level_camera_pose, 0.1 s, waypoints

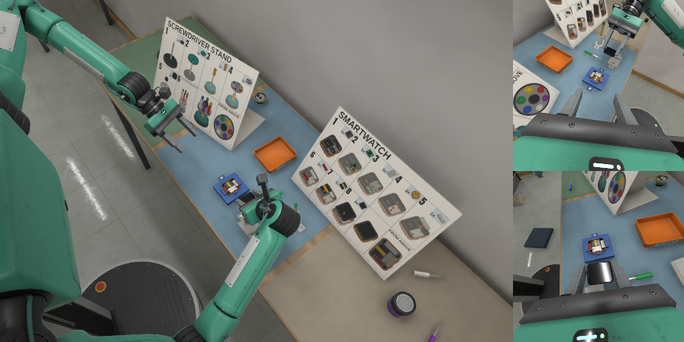R -21 928 473, -42 67 61, 82 -1 57, 48. L -204 849 624, 66 64 -40, -52 0 -85, 60. Base. Camera 1021, 0 85 52, 100 -1 0
R495732368458567561582499557048 L449712406566564460448500415060 B500500500

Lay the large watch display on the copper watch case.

R482735386456567560580499560045 L449712406566564460449500414060
